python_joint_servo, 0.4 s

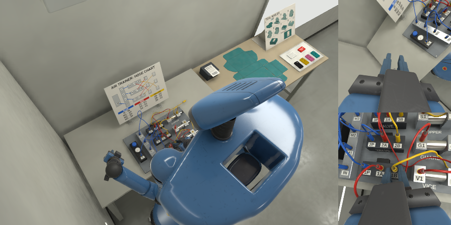R joints -40 -36 120 -25 -52 42, 320 -112 61, 63 9 -77, 14 -99 -1, 22. L joints 32 -3 142 38 -109 -83, 432 283 306, 60 -31 -74, -79 -37 -49, 22. Torso joints 756. Base. Camera -129 447 1586, 37 -38 -85, -68 -74 4
right.servo_j([-0.696, -0.622, 2.091, -0.436, -0.908, 0.734])
right.gripper.move(0.022)
left.servo_j([0.560, -0.048, 2.471, 0.661, -1.902, -1.448])
left.gripper.move(0.022)
torso.move(0.756)
base.move(0.000, 0.000, 0.000)

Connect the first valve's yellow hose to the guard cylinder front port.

right.servo_j([-0.730, -0.656, 2.146, -0.449, -0.941, 0.761])
